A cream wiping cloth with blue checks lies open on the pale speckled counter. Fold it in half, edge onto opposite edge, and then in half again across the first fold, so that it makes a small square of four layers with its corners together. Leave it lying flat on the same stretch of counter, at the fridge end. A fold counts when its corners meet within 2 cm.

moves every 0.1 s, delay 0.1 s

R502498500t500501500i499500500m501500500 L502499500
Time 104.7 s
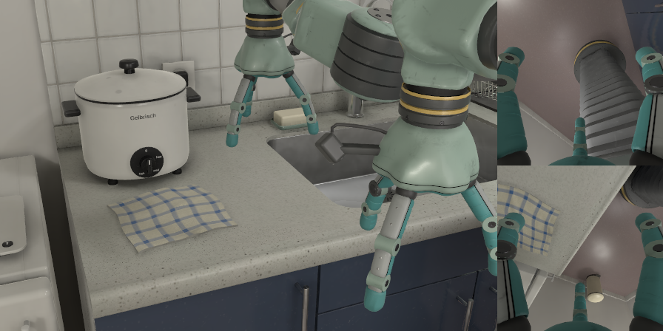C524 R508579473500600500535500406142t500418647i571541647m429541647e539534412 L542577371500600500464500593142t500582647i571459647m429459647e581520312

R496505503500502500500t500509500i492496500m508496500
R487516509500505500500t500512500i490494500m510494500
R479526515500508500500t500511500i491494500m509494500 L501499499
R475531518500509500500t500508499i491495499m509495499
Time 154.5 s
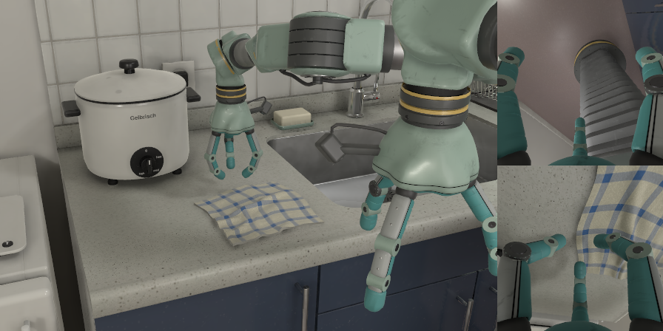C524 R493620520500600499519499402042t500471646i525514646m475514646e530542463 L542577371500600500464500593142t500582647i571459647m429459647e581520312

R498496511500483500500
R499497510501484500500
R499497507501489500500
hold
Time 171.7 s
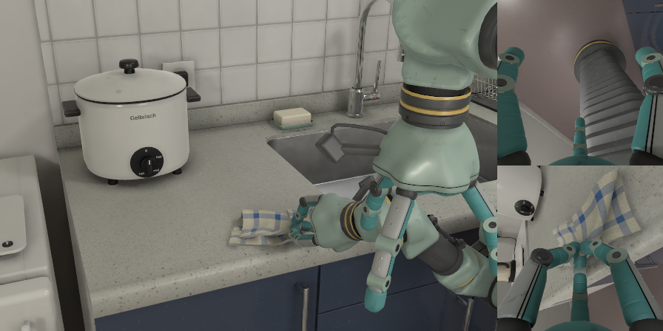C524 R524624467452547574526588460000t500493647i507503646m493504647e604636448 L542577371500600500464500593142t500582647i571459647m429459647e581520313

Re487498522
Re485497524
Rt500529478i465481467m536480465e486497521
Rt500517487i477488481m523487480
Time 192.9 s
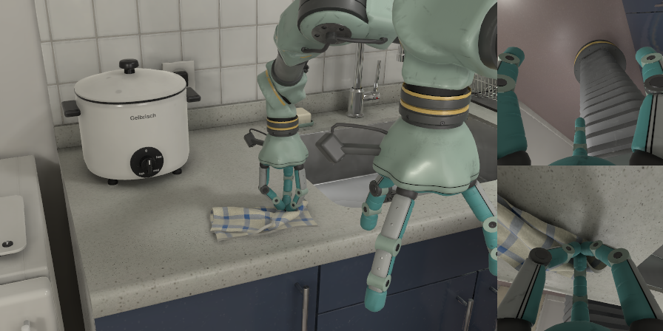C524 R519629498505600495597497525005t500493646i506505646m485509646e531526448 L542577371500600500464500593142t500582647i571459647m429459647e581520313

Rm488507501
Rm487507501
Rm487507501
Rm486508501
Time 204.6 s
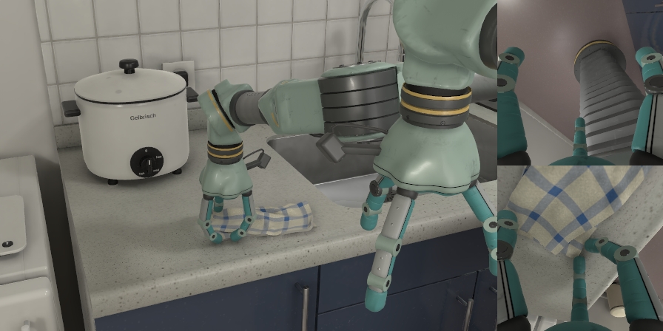C524 R491629471499600504520504402065t500411644i514508647m484508647e536550418 L542577371500600500464500593142t500582647i571459647m429459647e581520313

Rt500508502m508500501
Rt500513502i499500500m509501500
Rt500514502m506502499
Rt500512501i499500499m499501500
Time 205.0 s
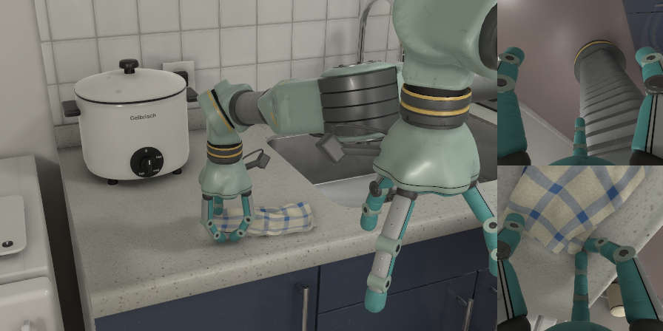C524 R491629471499600503520504402051t500424646i513508647m494507647e536550418 L542577371500600500464500593142t500582647i571459647m429459647e581520313

Ri500501499m494501500
R501501500i501501499m493500500
Ri502501500
Ri503501501
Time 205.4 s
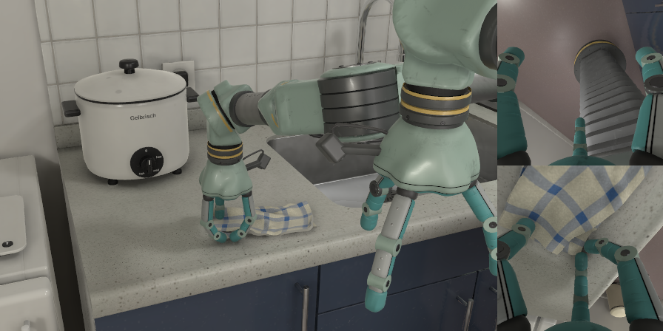C524 R491630471499600503520504402048t500430647i513508645m490507645e536550418 L542577371500600500464500593142t500582647i571459647m429459647e581520313

Ri504501502
Ri504501503
Ri505500504
Ri504500504
hold
Ri505501503
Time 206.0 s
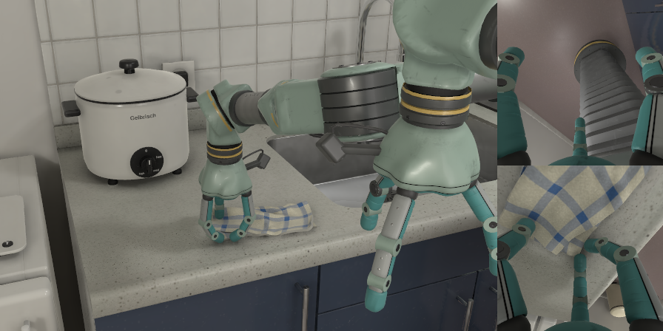C524 R491629471499600503520503402049t500430647i513507647m487507646e536550418 L542577371500600500464500593142t500582647i571459647m429459647e581520313

Ri506502502
R501499501501499500500i507503502
R501494500i507503501
R499489500500497500500i508503500
R496485498499496500500i505503499
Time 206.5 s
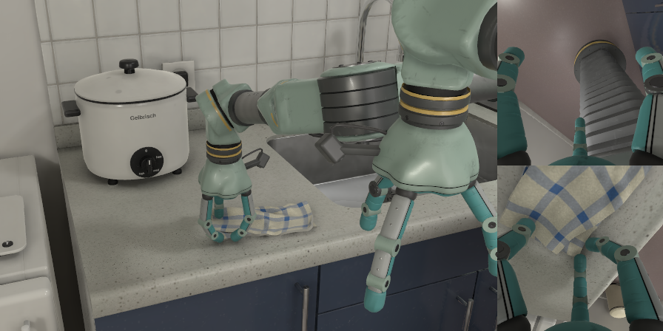C524 R491628471500600504521504402053t500431647i518509648m487507646e536549418 L542577371500600500464500593142t500582647i571459647m429459647e581520313

R491483497498493500500i498500499
R487484495496490499500i495498500
R486487495496491499500i495498500
R491492497
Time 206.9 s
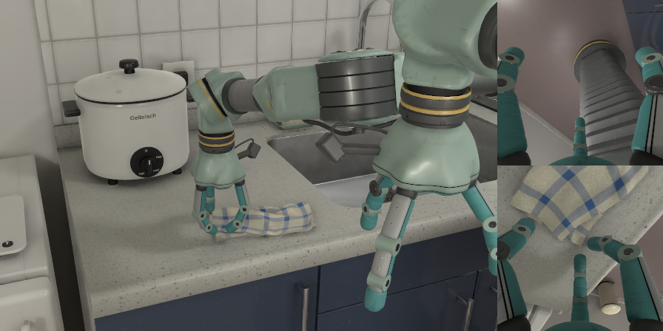C524 R487623470500600500531500405052t500431647i516509647m487507646e535545422 L542577371500600500464500593142t500582647i571459647m429459647e581520313

R497496499499497500500
Ri499499500
hold
R502498499
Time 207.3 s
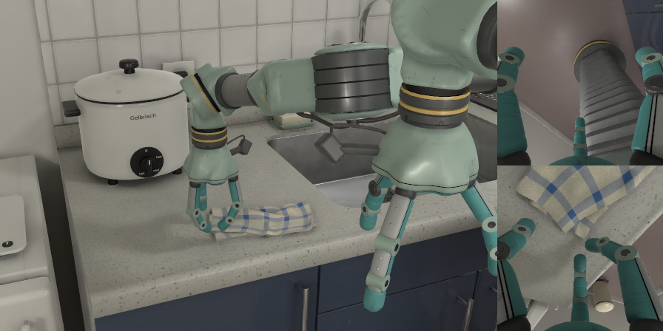C524 R485623470500600499533499406051t500431647i514508647m487507646e534545423 L542577371500600500464500593142t500582647i571459647m429459647e581520313

hold
hold
Rt500526500i504503499m495503500
Rt500534500
Rt500531499i504503500
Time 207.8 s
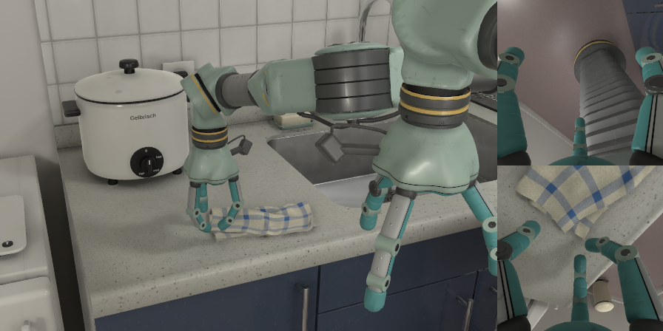C524 R485623470500600499533499406040t500452648i516509646m484509646e534545422 L542577371500600500464500593142t500582647i571459647m429459647e581520313

Rt500516499
hold
hold
hold
hold
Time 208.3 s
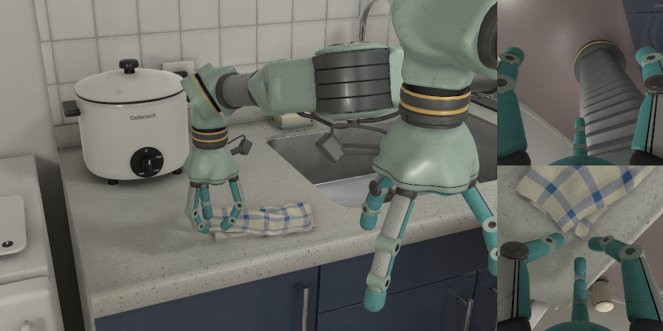C524 R485623470500600499533499406033t500468647i518511647m482510646e534545422 L542577371500600500464500593142t500582647i571459647m429459647e581520313

hold
R502504498500501500500
R502510497
R502514496
R502513497
R501511498499500500500
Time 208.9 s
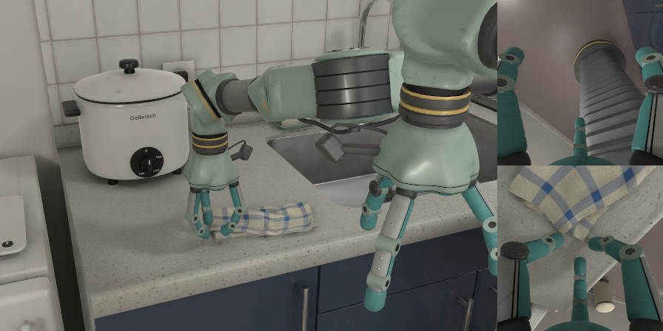C524 R486627469501600499532499405033t500468647i518511647m482510646e534548422 L542577371500600500464500593142t500582647i571459647m429459647e581520313

R501509499
R502506500
hold
R502501499
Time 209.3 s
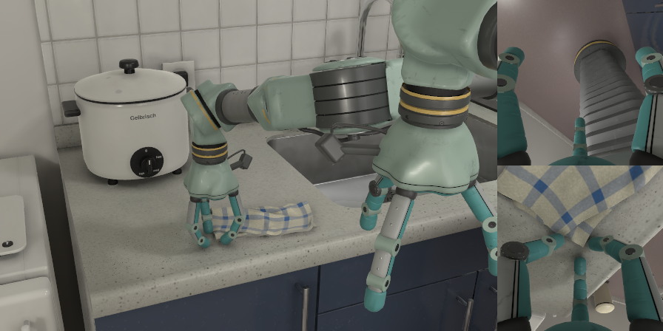C524 R485630469501600499532498405033t500468646i518511647m482510646e534550423 L542577371500600500464500593142t500582647i571459647m429459647e581520313

Ri501500500
Rt500500501
hold
Rt500513502
Rt500510503
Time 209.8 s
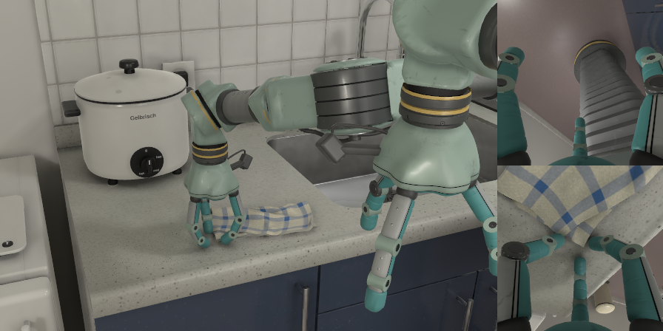C524 R485629469500600499532499405032t500470648i519511647m482510646e534550423 L542577371500600500464500593142t500582647i571459647m429459647e581520313

Rt500510503
Rt500514500
Rt500520496
Rt500524490
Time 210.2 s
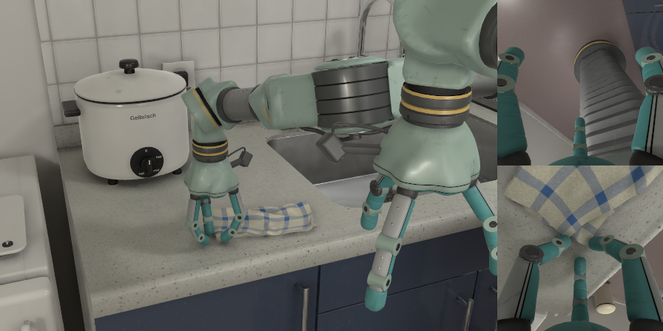C524 R485629469500600500532500405025t500480650i519511647m482510646e534550423 L542577371500600500464500593142t500582647i571459647m429459647e581520313

Rt500515490
Rt500499495
Rt500489502i500501501m499501501
Rt500487505m498502502
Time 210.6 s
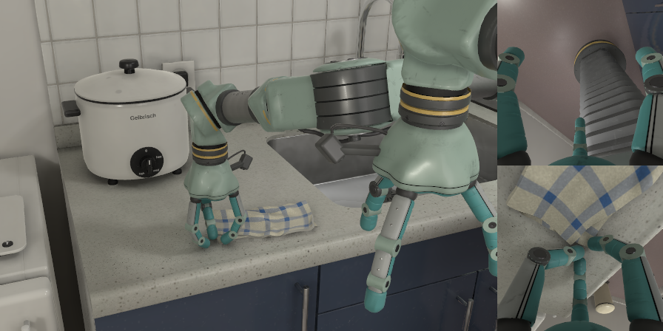C524 R486630469501600499532498405015t500493642i518509646m482510646e534550423 L542577371500600500464500593142t500582647i571459647m429459647e581520313

Rt500490505m498503503
Rm497504503
hold
Rm496505502
Rt500509499m495506501
Rt500514499m494507501
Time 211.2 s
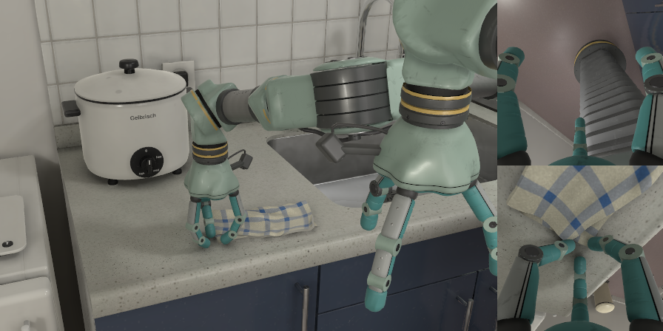C524 R486629469500600498532498405021t500484646i518510646m483510647e534550423 L542577371500600500464500593142t500582647i571459647m429459647e581520313

Rt500512500m493506501
Rt500510498
Rt500502498m496502501
Rt500499499m498499502
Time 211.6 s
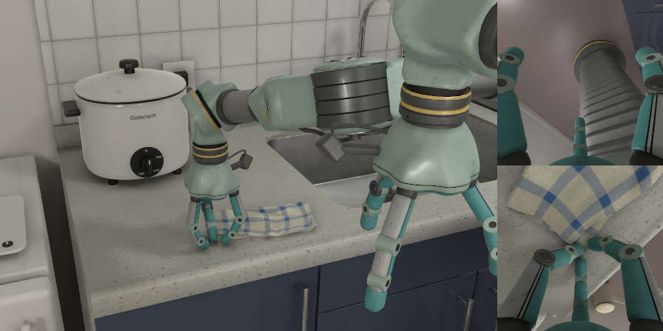C524 R486630469501600498532498405014t500499645i517510646m480513646e534550423 L542577371500600500464500593142t500582647i571459647m429459647e581520313

Rt500497500m500496502
Rm502494501
Rt500499500m503492501
Rm503492500
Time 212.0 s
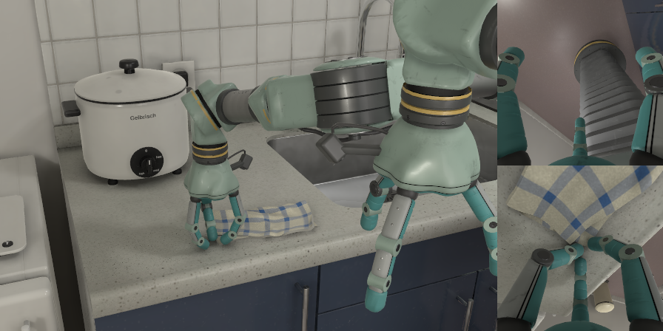C524 R485629468500600498533498405014t500496645i518510646m481511647e534550423 L542577371500600500464500593142t500582647i571459647m429459647e581520313

Rm503493499
Rm501496498
Rm499500497
Rm496506498
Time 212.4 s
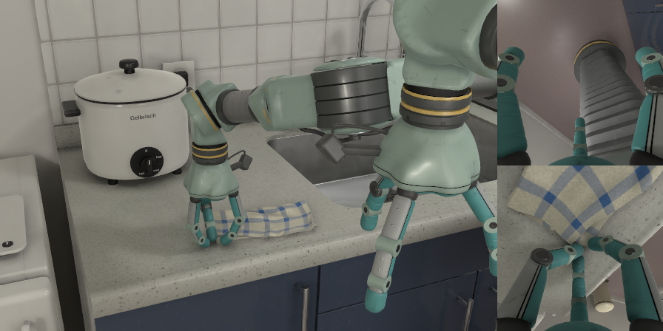C524 R486630468501600498532498405011t500496645i517511646m484505646e534550423 L542577371500600500464500593142t500582647i571459647m429459647e581520313

Rm496507500
R501498500i503499501m498504501
R501494500501500500500m500501502
R501490500i502500501
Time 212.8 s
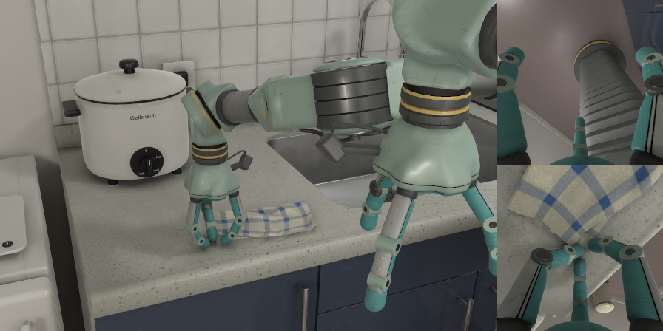C524 R486630468501600498532498405014t500496645i517510646m481511645e534550423 L542577371500600500464500593142t500582647i571459647m429459647e581520313

R501486500501500501500
R502485500
R502485500
R501487499
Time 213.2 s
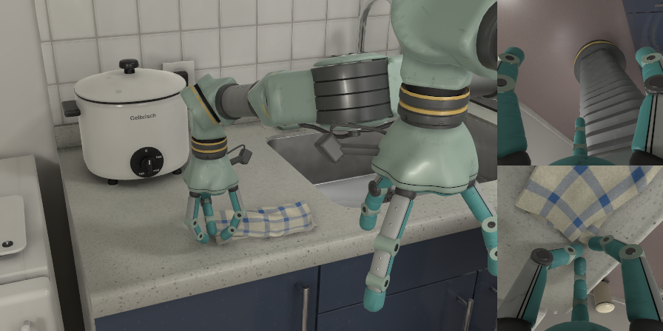C524 R486626469500600499532499405015t500496645i518511647m482511647e535547422 L542577371500600500464500593142t500582647i571459647m429459647e581520313

hold
hold
hold
Rt500488502i495497500m495503500
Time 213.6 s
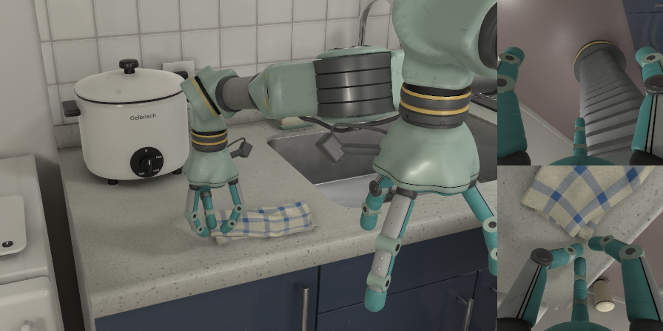C524 R485624468500600499532499405015t500496645i518511647m482511647e535546422 L542577371500600500464500593142t500582647i571459647m429459647e581520313

Rt500485501
Rt500484502m496502500
hold
hold
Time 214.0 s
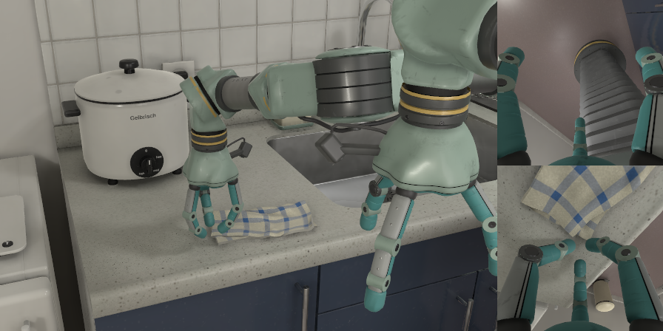C524 R485624468500600499532499405025t500480646i514508647m477513647e535546422 L542577371500600500464500593142t500582647i571459647m429459647e581520313

Rt500498500
hold
hold
hold
Rt500502500
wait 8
R503503498500497500500
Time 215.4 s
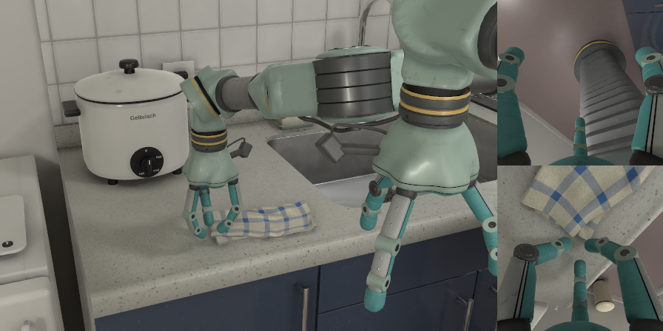C524 R485624468500600499532499405026t500479647i513508647m477513647e535546422 L542577371500600500464500593142t500582647i571459647m429459647e581520313

R503508496500494500500e498504503
R503512495499493500500
R502511496500494500500
R502511498
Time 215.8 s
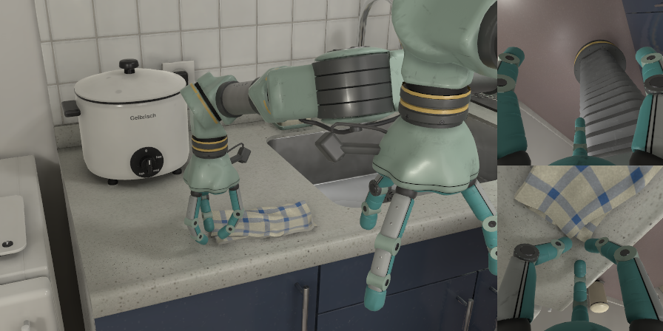C524 R486627467501600499539498408026t500479647i513508647m477513647e535547422 L542577371500600500464500593142t500582647i571459647m429459647e581519313

R502509499500498500500
R502505499
hold
hold
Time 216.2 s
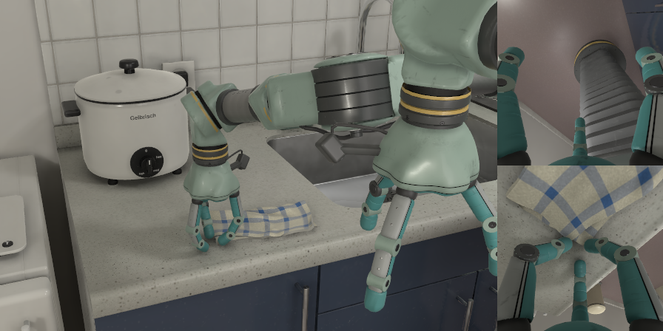C524 R486629467501600499540499409025t500479647i513507646m477513647e535548422 L542577371500600500464500593142t500582647i571459647m429459647e581519313

Rt500499500
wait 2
R502501499500497500500
R501501499500493500500t500499501m500501500
R501501498500488500500
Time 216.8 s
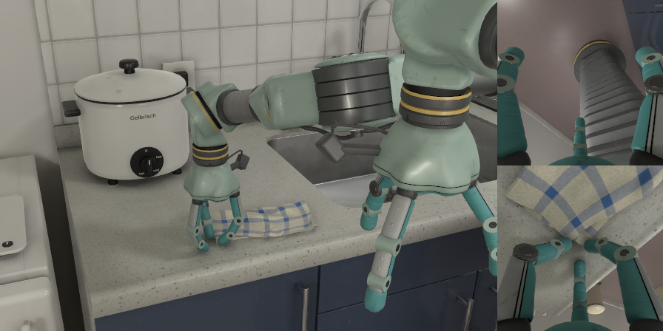C524 R486630467501600499543499410025t500479646i513507646m477513647e535548422 L542577371500600500464500593142t500582647i571459647m429459647e581519313

R501501497500484500500t500500501
R501501496500482500500
R501501496500481500500
R502501496499483500500
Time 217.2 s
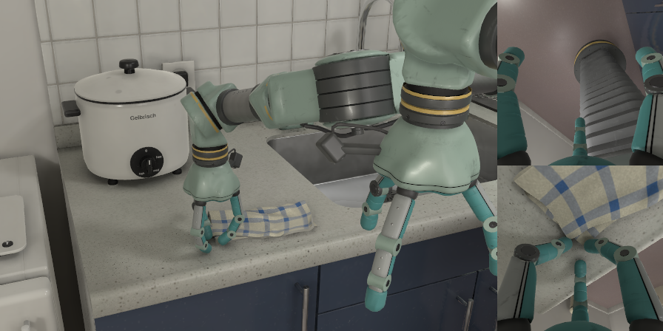C524 R486629467501600500560499420025t500480647i513507646m477514647e535547422 L542577371500600500464500593142t500582647i571459647m429459647e581519313

R502501497499487500500
R502501497499492500500t500498500
hold
R501501498
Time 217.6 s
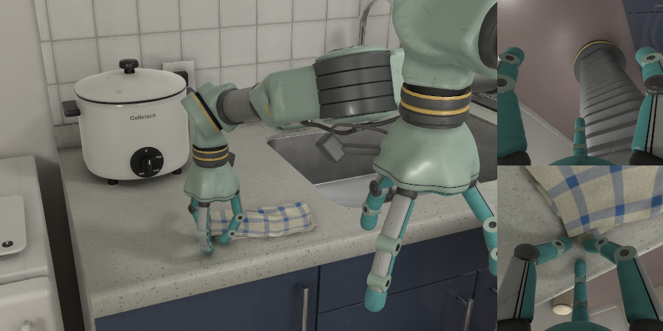C524 R486630466501600499569499427025t500479647i513507646m477514647e535546421 L542577371500600500464500593142t500582647i571459647m429459647e581520313

Rt500498500m500499500
Rm499499500
R501499500500500500500t500499500
Rt500501501m498499500
Rt500502501
Rt500503501m500501500
hold
R502499499t500513500
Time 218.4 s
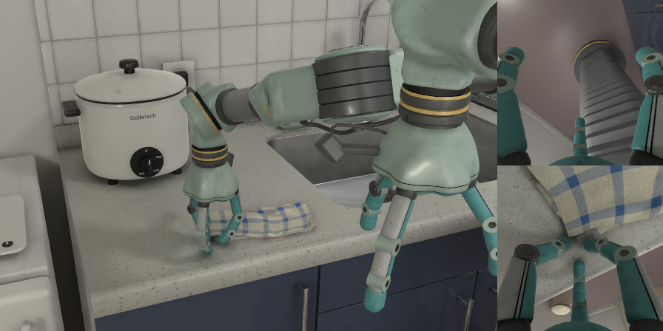C524 R486629466501600499569499428025t500480647i513507646m476513647e535546421 L542577371500600500464500593142t500582647i571459647m429459647e581519313

Rt500510502
Rt500511501
Rt500513498
Rt500513495
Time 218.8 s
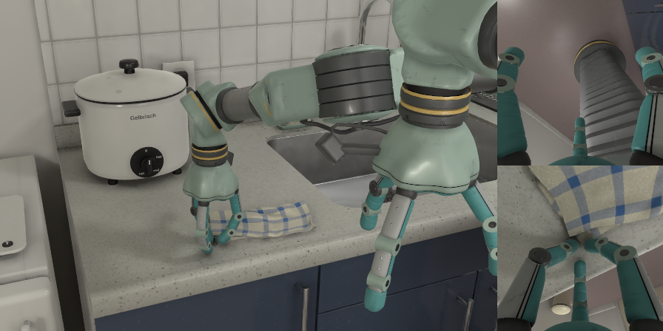C524 R486629466501600500569499428018t500491649i513507647m477513647e535546421 L542577371500600500464500593142t500582647i571459647m429459647e581519313

Rt500508494
Rt500497496
Rt500491500
Rt500491503
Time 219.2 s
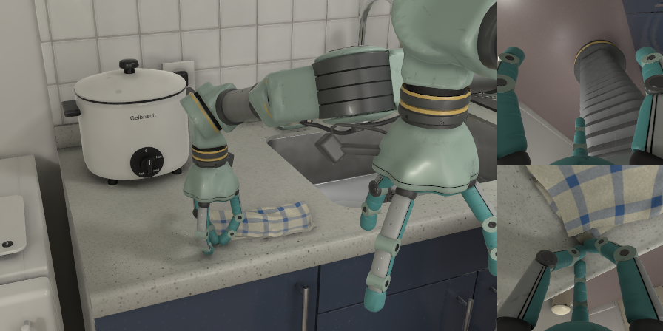C524 R486629466501600499569499428013t500498643i513507646m477513647e535546421 L542577371500600500464500593142t500582647i571459647m429459647e581519313

Rt500494503
Rt500497502
hold
hold
R502493500501500501500
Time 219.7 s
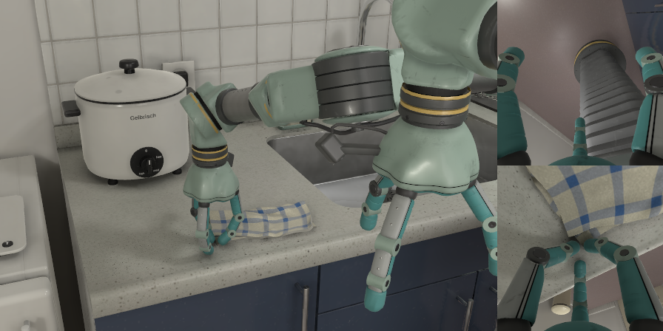C524 R486629466501600499569499428018t500490646i513507646m477513647e535546421 L542577371500600500464500593142t500582647i571459647m429459647e581519313

R502488500
R502483499
R502483500500500501500
R501487500
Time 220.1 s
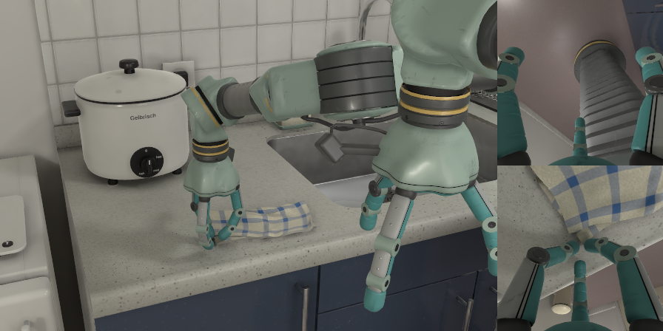C524 R486626466500600500569500428018t500490647i513507647m477513647e535544420 L542577371500600500464500593142t500582647i571459647m429459647e581519313

R501493500
hold
hold
R501497509500491500500
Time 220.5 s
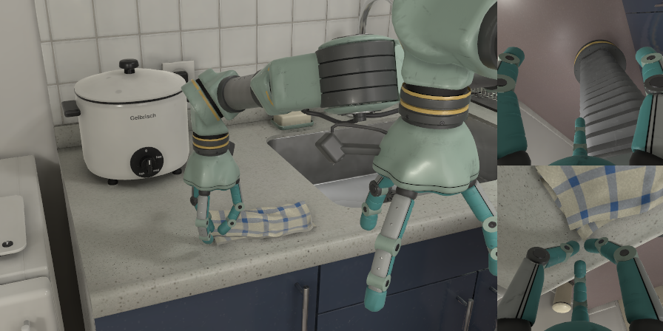C524 R486624466500600500569500428018t500490647i513507647m477513647e535542420 L542577371500600500464500593142t500582647i571459647m429459647e581519313

R500495518499482500500
R500493526499476500500
R499492527499473500500
R499492528499473500500
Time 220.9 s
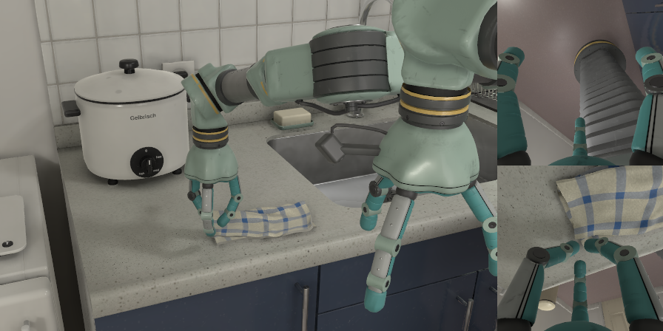C524 R485623473500600499584499446018t500490647i513507647m477513647e533540427 L542577371500600500464500593142t500582647i571459647m429459647e581519312

R500493528499473500500
R500493527498473500500
R500493525498474500500
R500494518499482501500
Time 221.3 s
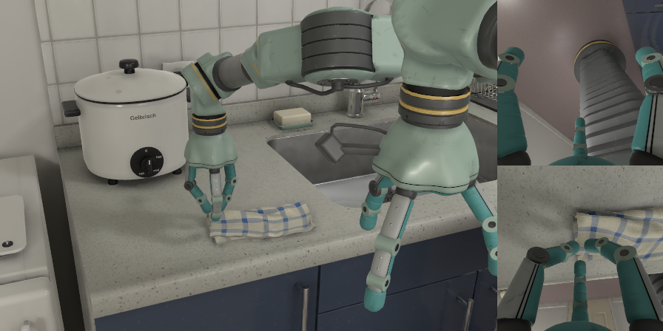C524 R485621483501600497597498476018t500490647i513507647m477513647e531536437 L542577371500600500464500593142t500582647i571459647m429459647e581519312

hold
R501497502500497500500
hold
hold
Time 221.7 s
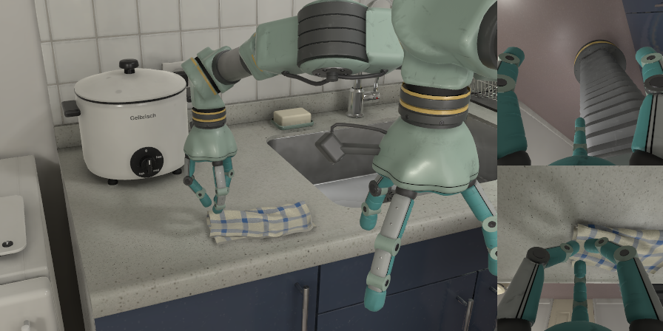C524 R485620485501600497599498484018t500490647i513507647m477513647e531535440 L542577371500600500464500593142t500582647i571459647m429459647e581519312

hold
Rt500498500i509505499m507496500
Ri513508502
Ri519511505
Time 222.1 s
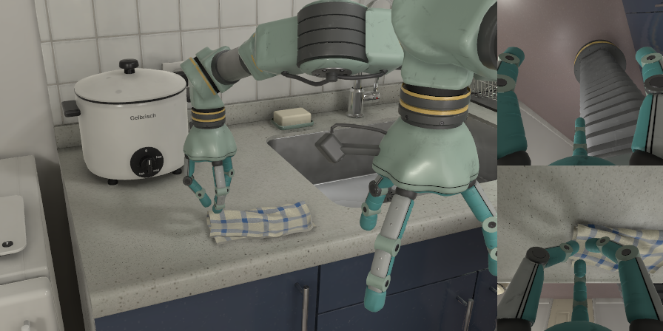C524 R485620485502600497599498484021t500489647i519511647m481511647e531536440 L542577371500600500464500593142t500582647i571459647m429459647e581519312

Ri519511504
Ri520512502
Ri520512500
Ri520512499
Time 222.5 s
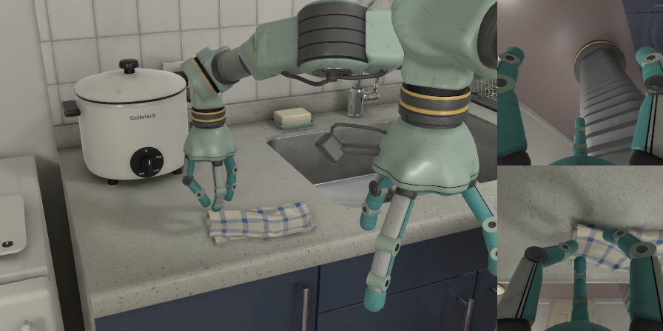C524 R485620485502600497599498484037t500488647i543525651m483510647e531536440 L542577371500600500464500593142t500582647i571459647m429459647e581519312

Ri520512497
Ri520511495
Ri520511493
Ri515509494
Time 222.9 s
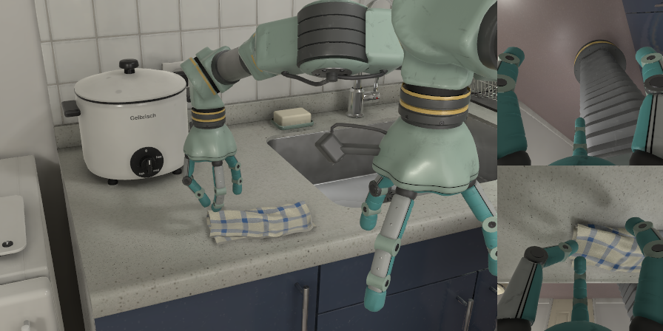C524 R485620485502600497599498484056t500488647i567539647m483510647e531536440 L542577371500600500464500593142t500582647i571459647m429459647e581519312

Ri511506495
Ri508504497
Ri506503497
R502502499501500501500
